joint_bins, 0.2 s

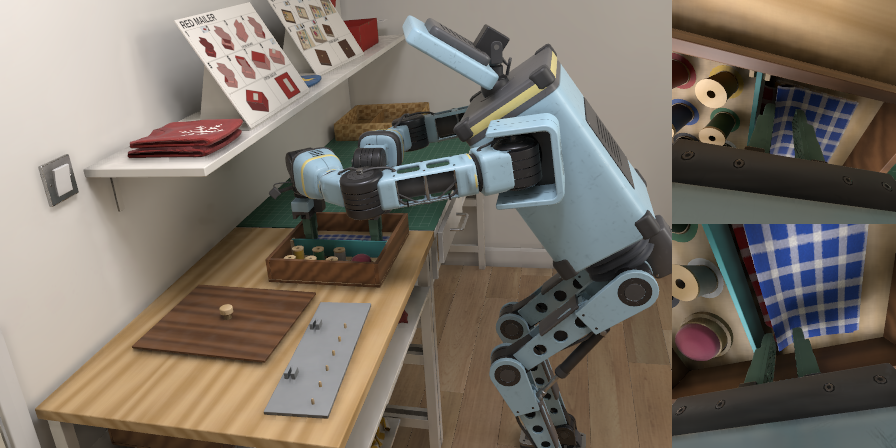R joints 116 -10 -87 79 82 -93 88, 441 140 51, 0 1 -100, 0 -100 -1, 22. L joints 117 22 -84 72 -97 91 -131, 621 138 51, 0 -1 -100, -1 -100 1, 22. Torso joints 313. Base. Camera -18 1694 749, 32 -87 -37, -95 -30 -11

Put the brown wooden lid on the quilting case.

134 131 132 132 134 124 129 60 133 126 130 127 131 134 129 61 128 128 128 128
